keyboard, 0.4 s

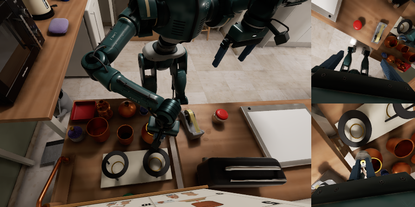R 78 577 224, -1 100 1, -99 -1 14, 15. L 297 311 413, 0 100 0, -93 0 -38, 110. Base. Camera 732, 9 83 55, 99 -10 0

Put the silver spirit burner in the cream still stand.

R> a3 f17 s75 x7
